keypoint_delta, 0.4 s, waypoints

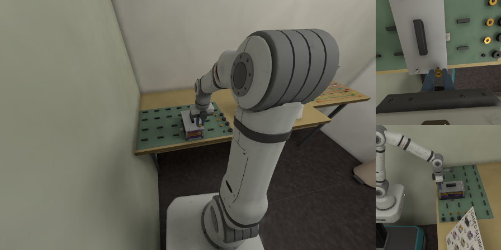R 68 492 489, 0 100 0, 98 0 19, 19. Camera 1456, 0 72 70, 100 0 0

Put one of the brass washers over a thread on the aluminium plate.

R498503499505500501495500499
